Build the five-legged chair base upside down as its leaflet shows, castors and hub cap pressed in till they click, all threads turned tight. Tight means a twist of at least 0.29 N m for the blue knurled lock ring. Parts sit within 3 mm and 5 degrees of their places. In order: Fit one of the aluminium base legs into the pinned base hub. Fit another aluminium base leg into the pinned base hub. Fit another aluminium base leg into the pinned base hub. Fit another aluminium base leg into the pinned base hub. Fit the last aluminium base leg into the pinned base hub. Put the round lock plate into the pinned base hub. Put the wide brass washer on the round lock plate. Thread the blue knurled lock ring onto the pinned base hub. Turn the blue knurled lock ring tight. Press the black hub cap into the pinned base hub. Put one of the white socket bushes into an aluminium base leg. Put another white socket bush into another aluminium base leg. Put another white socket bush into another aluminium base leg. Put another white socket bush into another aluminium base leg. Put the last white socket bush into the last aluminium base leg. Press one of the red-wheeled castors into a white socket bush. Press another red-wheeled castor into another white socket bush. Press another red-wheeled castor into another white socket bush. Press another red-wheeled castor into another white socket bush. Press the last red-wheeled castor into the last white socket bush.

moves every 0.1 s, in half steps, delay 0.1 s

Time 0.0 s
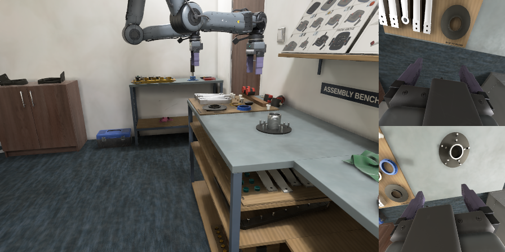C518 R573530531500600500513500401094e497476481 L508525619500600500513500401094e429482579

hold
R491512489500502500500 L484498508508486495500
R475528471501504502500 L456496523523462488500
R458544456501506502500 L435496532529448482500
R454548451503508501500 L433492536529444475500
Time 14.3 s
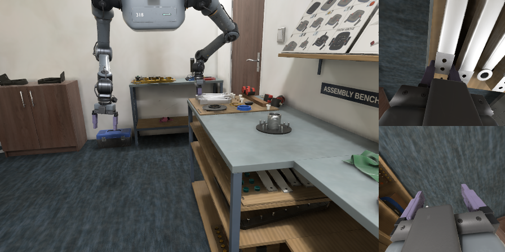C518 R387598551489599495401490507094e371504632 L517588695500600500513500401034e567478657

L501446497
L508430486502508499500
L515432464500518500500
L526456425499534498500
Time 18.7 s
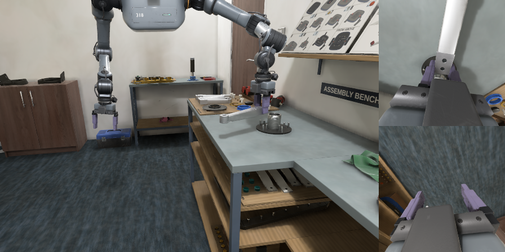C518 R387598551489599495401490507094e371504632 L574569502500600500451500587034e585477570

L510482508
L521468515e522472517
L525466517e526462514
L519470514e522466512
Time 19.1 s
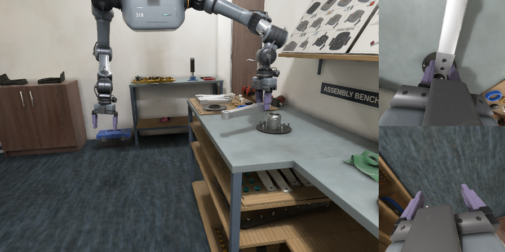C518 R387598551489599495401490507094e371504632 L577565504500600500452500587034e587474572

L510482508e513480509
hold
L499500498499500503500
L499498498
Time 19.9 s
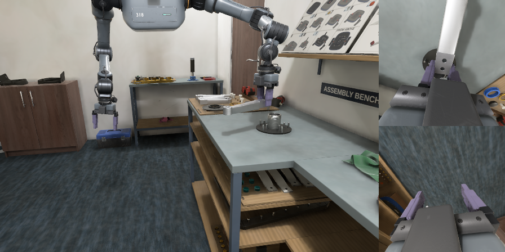C518 R387598551489599495401490507094e371504632 L578562505500600500451500587034e590470573

L482498483e495494482
L490498492
hold
hold
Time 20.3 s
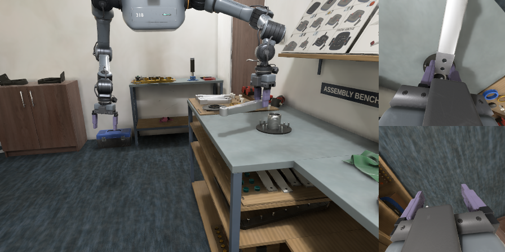C518 R387598551489599495401490507094e371504632 L574562502500600500452500587034e588469569

hold
L526514488
L552528477
L555528475498498501500
L545522478
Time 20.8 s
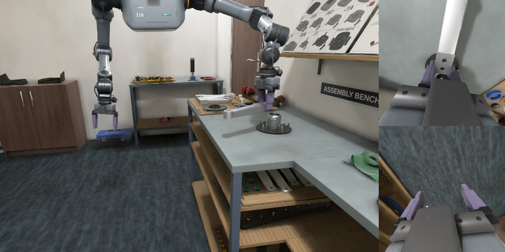C518 R387598551489599495401490507094e371504632 L580565500499600501452499587034e587470567

L527514487
hold
hold
hold
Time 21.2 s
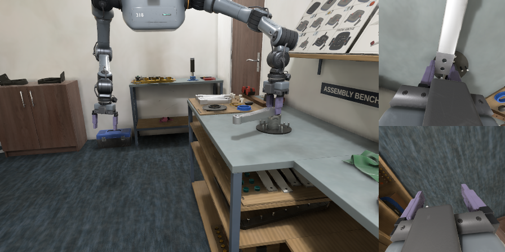C518 R387598551489599495401490507094e371504632 L586569497500600500451500587034e585471564

L502514480498500504500
L503532460
L503544448498500504500
L504550447495500503500
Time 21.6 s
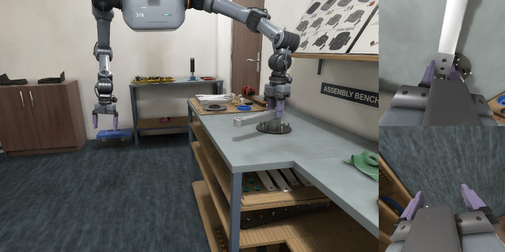C518 R387598551489599495401490507094e371504632 L587573493499600500451499587034e581473559

L504556465497500502500
L500558486
L500544496
L502526496e430508457
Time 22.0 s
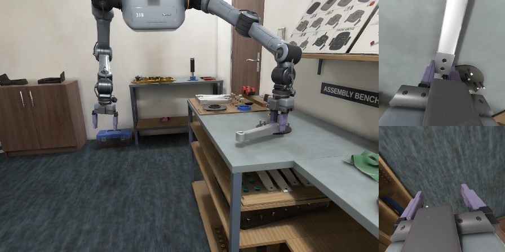C518 R387598551489599495401490507094e371504632 L587585485497600499451500587034e564478544

L506514494498500501500e456508478
L506510494e485506495
L500514500502500499510e508502505
L502510503502500499509e512498507
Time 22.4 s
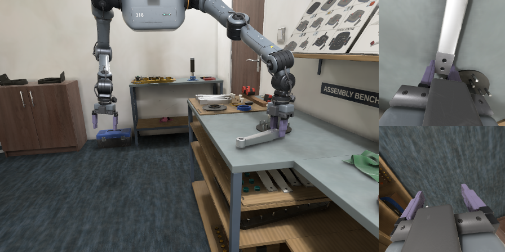C518 R387598551489599495401490507094e371504632 L587590484497600498451501587034e554480539

Le505500504
Le499504503
hold
hold
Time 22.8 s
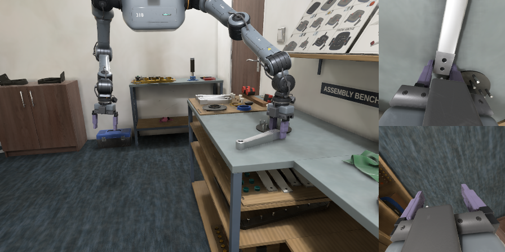C518 R387598551489599495401490507094e371504632 L588591484497600498451500587043e556479539

hold
hold
L486498492
L472496482501500497500e489494490
L467496478502500496500e480496487
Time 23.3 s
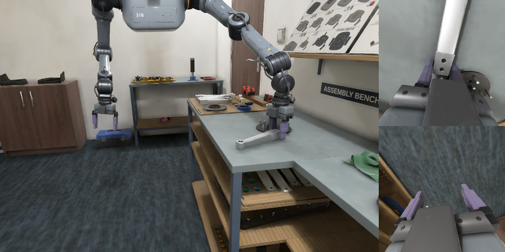C518 R387598551489599495401490507094e371504632 L587591484498600499451500587043e555479539

L472496482502500496500e474500486
L484496489e482500490
Le493500497
hold
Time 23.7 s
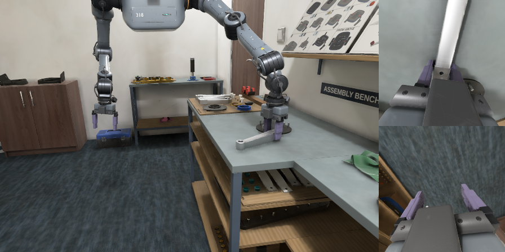C518 R387598551489599495401490507094e371504632 L581590480500600500451500587043e551479536

L500502500500500500460
L500502500500500500460
L500500500500500500460
hold
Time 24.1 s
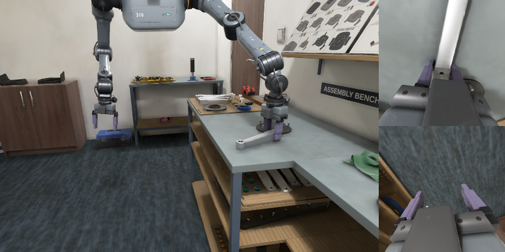C518 R387598551489599495401490507094e371504632 L581590480500600500451500587043e550479536

hold
L500500500500500500464
hold
hold
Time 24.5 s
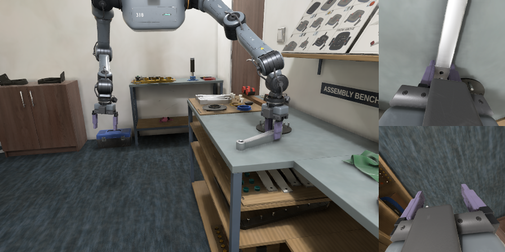C518 R387598551489599495401490507094e371504632 L581590480500600500451500587034e551479536

L498478504e560468512
L499450506e600444524
L505424508e608438540
L500410522499500503500e605444557
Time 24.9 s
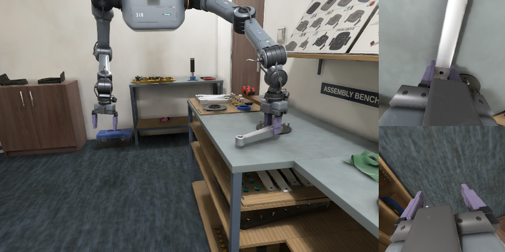C518 R387598551489599495401490507094e371504632 L581583481501600500451500587034e561473539

L496406535e594450566
L497432566e586460580
L496466598e580472596
L495498596e557486582
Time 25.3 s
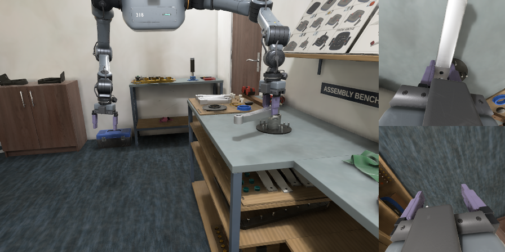C518 R387598550489599495401490507094e371504632 L580567493501600500451500587034e582462554

L494514568499500503500e532496553
L494512535
hold
hold
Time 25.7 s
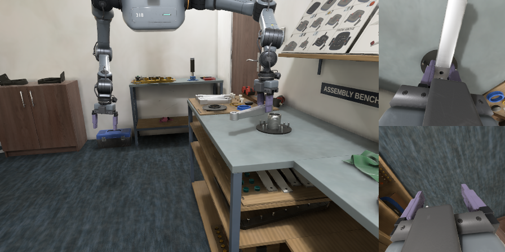C518 R387598551489599495401490507094e371504632 L579568506500600500451500587034e591460567

hold
L500522500
L500546500
L499556498
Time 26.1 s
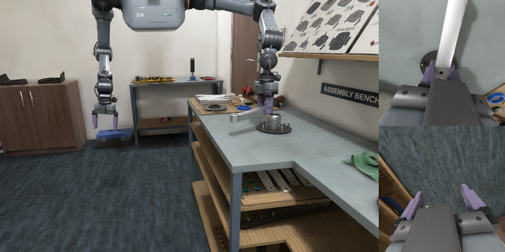C518 R387598551489599495401490507094e371504632 L579572506500600500451500587034e590461566

L499552498498498501500
L500538500
L500524500
L502520499
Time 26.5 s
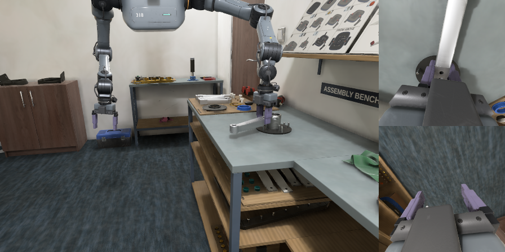C518 R387598551489599495401490507094e371504632 L579582506500600500450500587034e587467564

L502522499
L499528498
L499528498
L500516500
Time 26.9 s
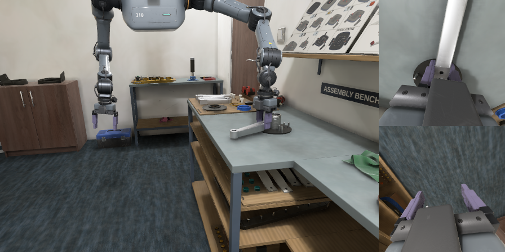C518 R387598551489599495401490507094e371504632 L579588506500600500450500587034e584470562

hold
hold
L499500498500500500511
hold
hold
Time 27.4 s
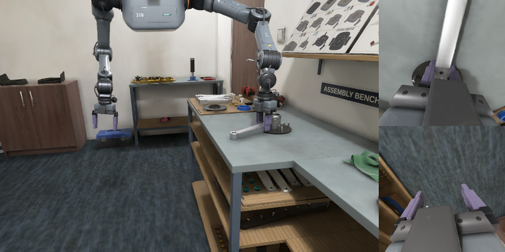C518 R387598551489599495401490507094e371504632 L579590506500600500450500587034e583472562

hold
hold
hold
L501486502
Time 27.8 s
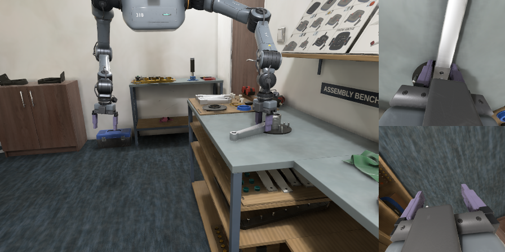C518 R387598551489599495401490507094e371504632 L579590505500600500450500587045e583472562

L501462502
L502442499
L502432499
L498432515500502500500e531456526
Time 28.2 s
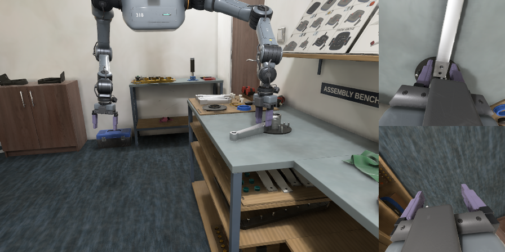C518 R387598551489599495401490507094e371504632 L579582506500600500450500587045e587468564

L496440545500504500500
L495458581500506500500
L491484610501508502500
L488500626501510502500
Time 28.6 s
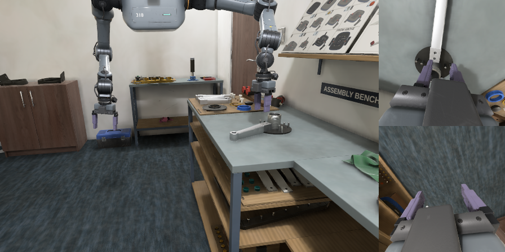C518 R387598551489599495401490507094e371504632 L578569515501600499453501588045e595458575

L486502627500510500500
L488502626500508500500
L489502628501508502500
L489502628501510502500
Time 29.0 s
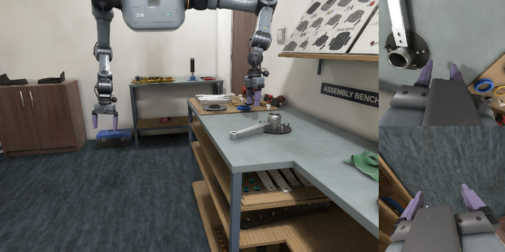C518 R387598551489599495401490507094e371504632 L575569543501600499459501591045e600452595

L489502628500510500500
L489500625500508500500
L488500626500508500500
L489502628500508500500
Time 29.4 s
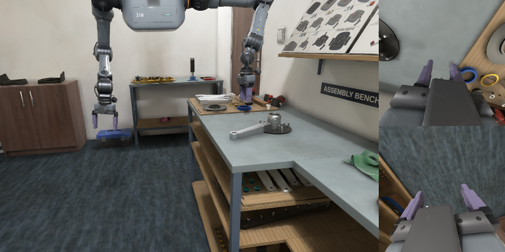C518 R387598551489599495401490507094e372504632 L573569572500600500465500594045e601442611

L489502628500508500500e492458550
L489502625501508502500
L488502623498508501500
L489500628500508500500
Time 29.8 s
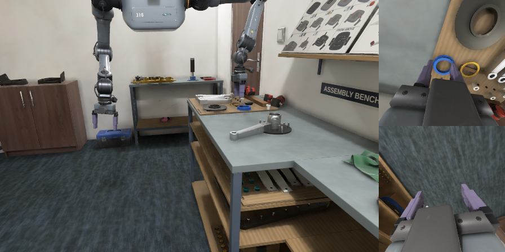C518 R387598551489599495401490507094e371504632 L570570600500600500471500596045e600432622

L491500627500508500500
L489502625498510501500e507514477
L489502625498510501500e509540466
L489502625500508500500e508558476
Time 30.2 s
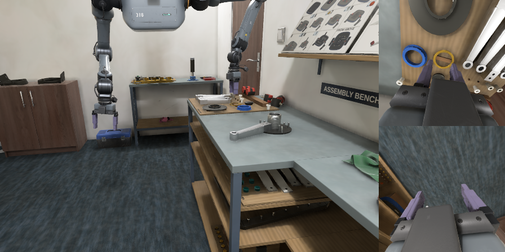C518 R387598551489599495401490507094e371504632 L567570629500600500478500598045e600431621

L489502625499508498500
L488500623499508498500
L490500618500508500500e486576523
L491502601500506500500e483562532
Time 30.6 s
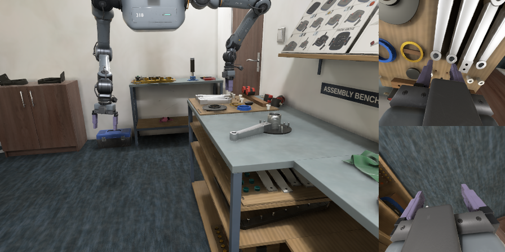C518 R387598551489599495401490507094e371504632 L565570657500600500485500599045e600446619

L492500581500504500500e483548532
L494500546e488530519
L498500515e495510508
L501500502
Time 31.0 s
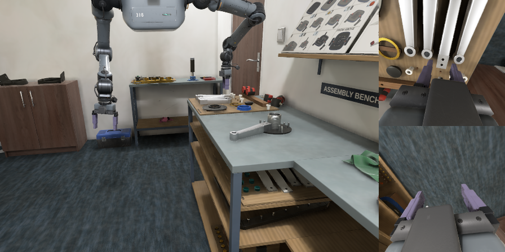C518 R387598551489599495401490507094e371504632 L563570674499600499488501599045e596457625

L501500502502502499500
L500500500
hold
L502510499500500500496
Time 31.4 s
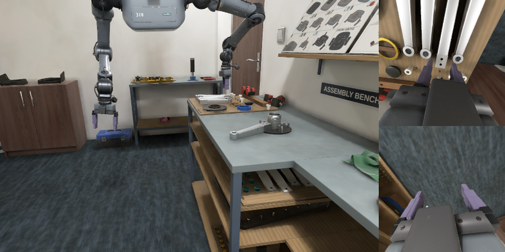C518 R387598551489599495401490507094e371504632 L563570675500600500489500599045e596457625

L503530501
L501546502500500500495
L500552500
L500548500
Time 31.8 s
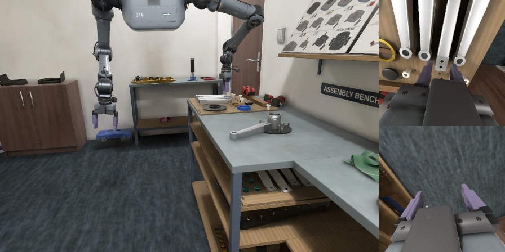C518 R387598551489599495401490507094e371504632 L563576675500600499489500599042e595461626

L500540500
L500532500
L501526502
L500516500
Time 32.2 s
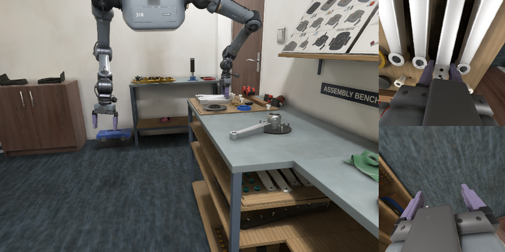C518 R387598551489599495401490507094e371504632 L563585675500600500489500599040e593467627

L502506499
hold
hold
L500500500500500500460
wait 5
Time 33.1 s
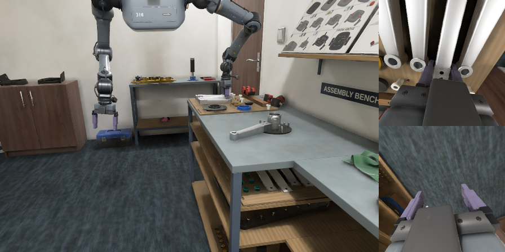C518 R387598551489599495401490507094e371504632 L564588675500600500489500599040e592468627

hold
hold
hold
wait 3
L497474499
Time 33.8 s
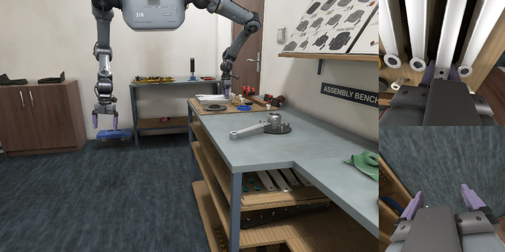C518 R387598551489599495401490507094e371504632 L564587675500600500489500599034e592468627

L499446498
L502428496
L504422483501504502500
L508438442501512502500
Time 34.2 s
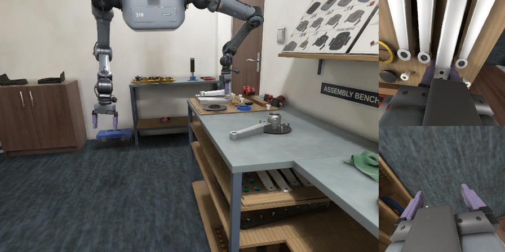C518 R387598551489599495401490507094e371504632 L563576673501600500490500599034e595461626

L511460398498518501500
L514476373498520501500
L516484372499522503500
L516488372499522503500
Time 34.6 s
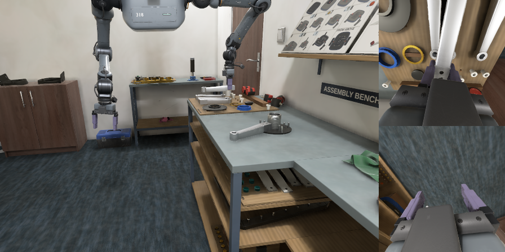C518 R387598551489599495401490507094e371504632 L566567651501600500504500600034e600442618

L515490370498520501500
L515494370498520501500
L514496373501520502500
L514498373501520502500
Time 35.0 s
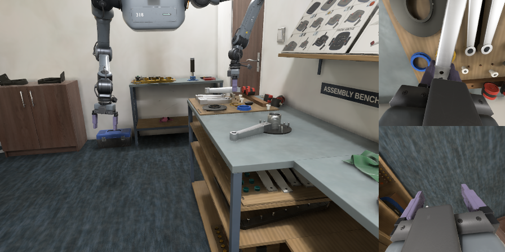C518 R387598551489599495401490507094e371504632 L570566622500600500520500598034e601427614

L516498372500520500500
L516498372500520500500
L516500372501520502500
L514500373501520502500
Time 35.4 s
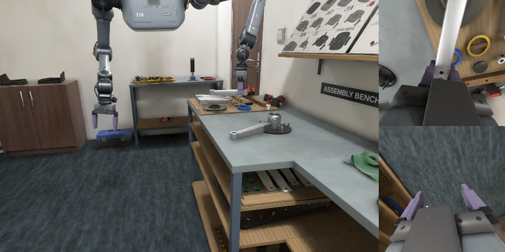C518 R387598551489599495401490507094e371504632 L573566593501600500536500593034e601426613

L514500373500520500500
L514500373500520500500
L514502373501520502500
L516504372500520500500
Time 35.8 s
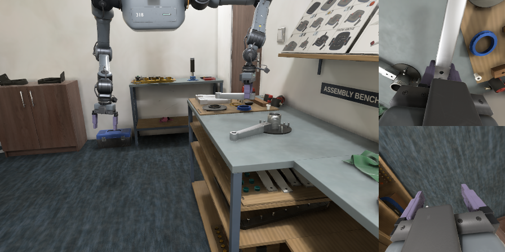C518 R387598551489599495401490507094e371504632 L577566564500600499550500587034e602439610

L516506372500520500500
L514508377500520500500e485578439
L512508385500518500500e481564429
L510506411500514500500
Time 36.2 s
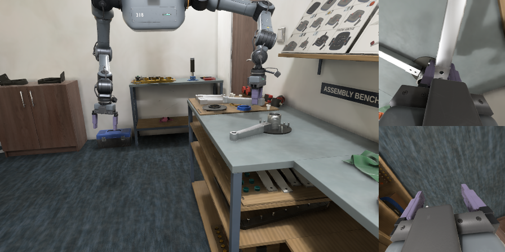C518 R387598551489599495401490507094e371504632 L580568536500600499563500578034e599458599

L506504442500510500500
L503502472
hold
L501498502501500502500
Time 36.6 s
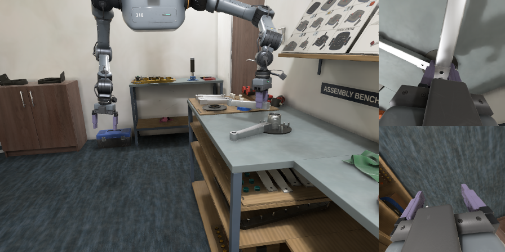C518 R387598551489599495401490507094e371504632 L581569525501600499568500574034e596465589

hold
hold
L500522500
L500546500
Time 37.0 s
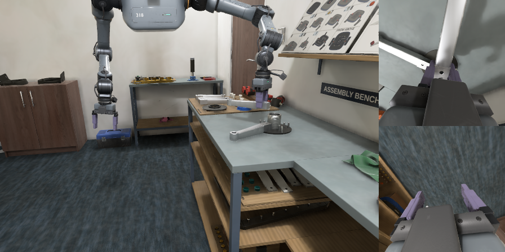C518 R387598551489599495401490507094e371504632 L582569525500600499568501574034e596465589

L498556501
L500552500
L500538500
L500522500
